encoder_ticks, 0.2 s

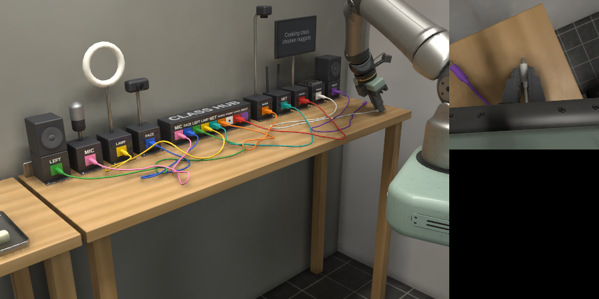R joints 34 62 -31 74 0 41 78, 365 -587 17, -28 -38 -88, -81 59 0, 10. Torso joints 501. Camera -73 1084 497, 50 -79 -35, -85 -53 -3
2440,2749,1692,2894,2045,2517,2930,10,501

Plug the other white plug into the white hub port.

2438,2729,1693,2911,2039,2510,2912,0,501
